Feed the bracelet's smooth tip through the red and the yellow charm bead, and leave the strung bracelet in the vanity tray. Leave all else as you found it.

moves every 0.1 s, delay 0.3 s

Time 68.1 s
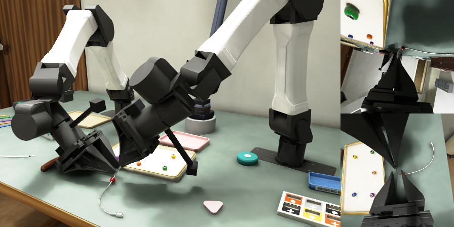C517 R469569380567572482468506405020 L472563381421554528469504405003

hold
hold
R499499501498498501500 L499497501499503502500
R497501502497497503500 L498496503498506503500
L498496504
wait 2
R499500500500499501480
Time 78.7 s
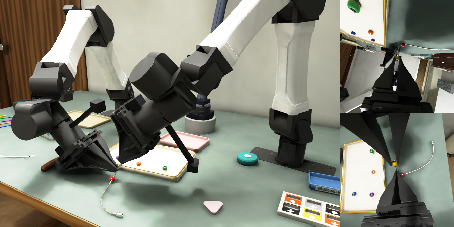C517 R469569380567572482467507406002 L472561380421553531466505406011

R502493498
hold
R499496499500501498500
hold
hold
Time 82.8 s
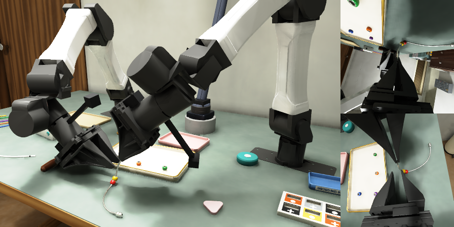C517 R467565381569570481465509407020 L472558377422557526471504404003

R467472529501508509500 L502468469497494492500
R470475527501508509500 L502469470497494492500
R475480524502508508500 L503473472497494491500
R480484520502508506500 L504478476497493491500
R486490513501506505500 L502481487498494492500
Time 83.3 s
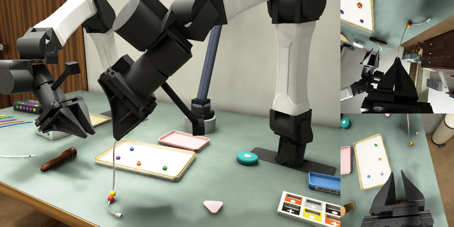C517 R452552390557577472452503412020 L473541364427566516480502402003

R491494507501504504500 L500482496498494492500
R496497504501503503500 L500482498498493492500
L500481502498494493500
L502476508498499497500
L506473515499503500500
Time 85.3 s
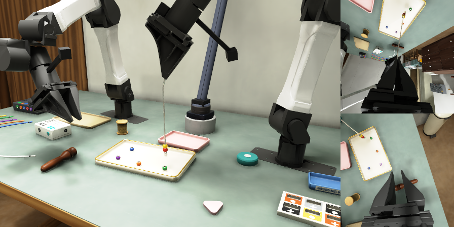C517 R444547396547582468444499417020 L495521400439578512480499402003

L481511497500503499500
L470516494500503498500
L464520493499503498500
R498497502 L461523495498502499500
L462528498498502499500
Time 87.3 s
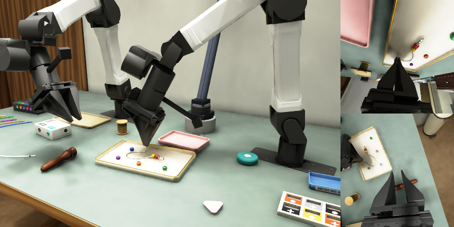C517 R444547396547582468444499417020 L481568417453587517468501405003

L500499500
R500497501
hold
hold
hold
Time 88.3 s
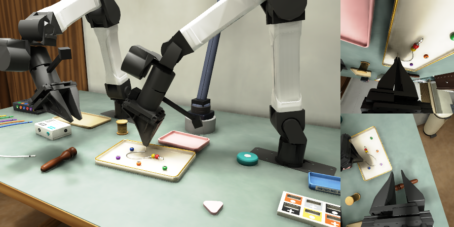C517 R445547396547582468444500417020 L481568417453587517468501405003

hold
hold
hold
hold
hold
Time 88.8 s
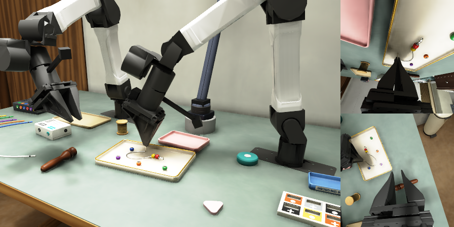C517 R445547396547582468444500417020 L481568417453587517468501405003

hold
L500499500500500501518
hold
hold
hold
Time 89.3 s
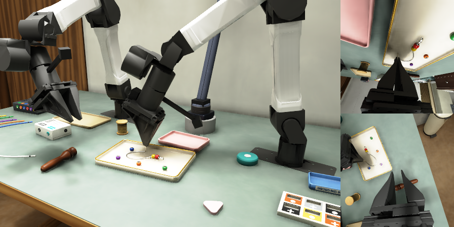C517 R445547396547582468444500417020 L481568417453587516468501405015

hold
L499490500
L499479500500500502500
L503466499
L508456498501500503500
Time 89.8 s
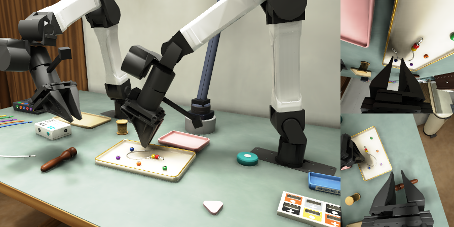C517 R445547396547582468444500417020 L481568417453587516468501405021

L518452498
L528453496
L537463495501501501500
L540474495500501499500
L534484495
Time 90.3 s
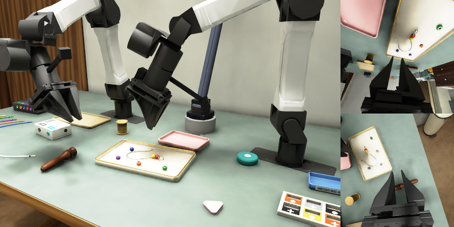C517 R445547396547582468444500417020 L487553416452586517468501405021

L525492496
L516498498
hold
L506501499
hold
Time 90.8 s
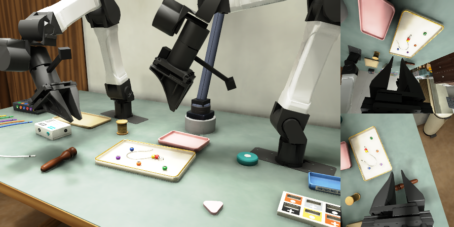C517 R445547396547582468444500417020 L500543414452586517468501405021

hold
hold
hold
hold
hold
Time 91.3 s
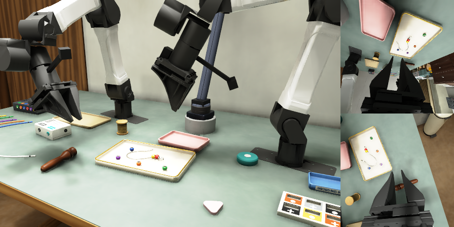C517 R445547396547582468444500417020 L501543414452586517468501405021

hold
hold
hold
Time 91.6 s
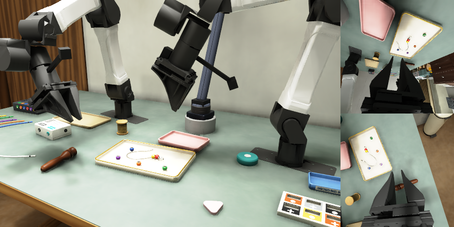C517 R445547396547582468444500417020 L501543414452586517468501405021

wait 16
R500498501
done
